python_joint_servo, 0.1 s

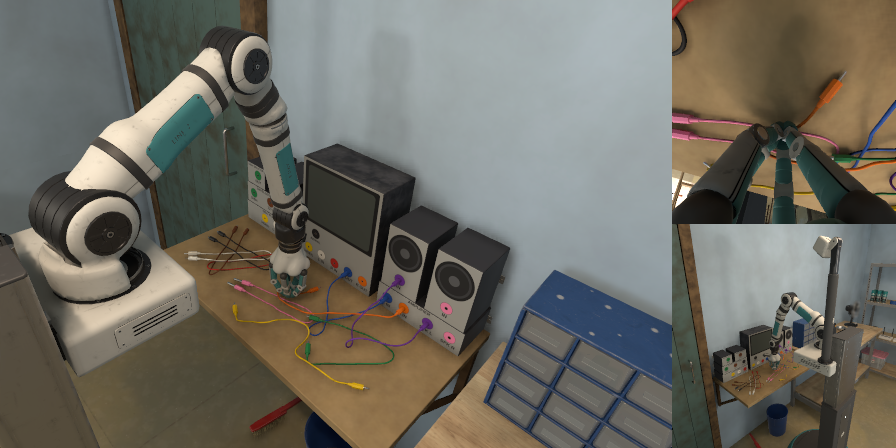R joints -6 53 112 0 16 123, 508 49 31, -1 0 -100, -44 -90 1, 1, tips 0 -9 149, 8 -3 151, 6 8 148, -4 5 150, -11 -2 147. Torso joints 894. Base. Camera -96 -623 853, 63 55 -55, 69 -72 7
arm.servo_j([-0.107, 0.922, 1.950, -0.007, 0.274, 2.142])
arm.gripper.move(0.001)
arm.move_thumb(0.000, -0.009, 0.149)
arm.move_index(0.008, -0.003, 0.151)
arm.move_middle(0.006, 0.008, 0.148)
arm.move_ring(-0.004, 0.005, 0.150)
arm.move_little(-0.011, -0.002, 0.147)
torso.move(0.894)
base.move(0.000, 0.000, 0.000)

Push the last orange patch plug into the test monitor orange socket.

arm.servo_j([-0.108, 0.946, 1.937, -0.013, 0.264, 2.070])
arm.gripper.move(0.010)
arm.move_thumb(0.000, 0.009, 0.138)
arm.move_index(-0.018, 0.006, 0.136)
arm.move_middle(-0.007, -0.010, 0.134)
arm.move_ring(0.011, -0.015, 0.136)
arm.move_little(0.010, 0.003, 0.134)
